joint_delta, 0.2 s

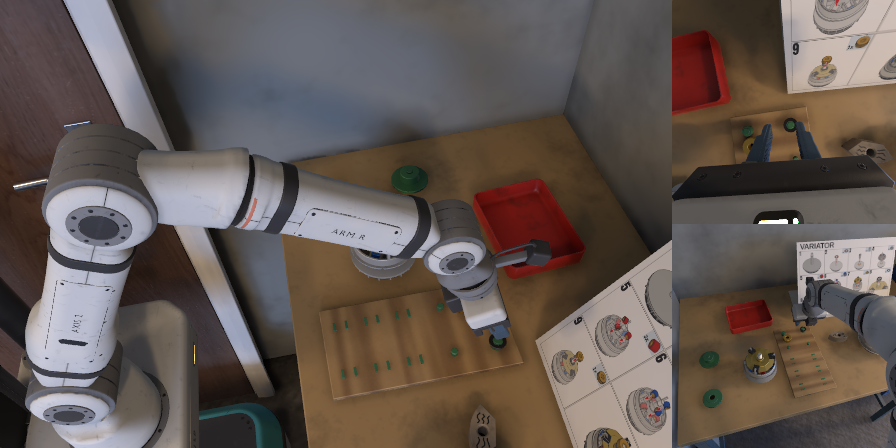R joints 3 22 99 0 38 1, 662 -30 73, 36 -2 -93, -6 -100 0, 33. Torso joints 330. Camera 435 -421 829, 3 63 -78, 98 -16 -9

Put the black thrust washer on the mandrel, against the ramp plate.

R510518490500496492500
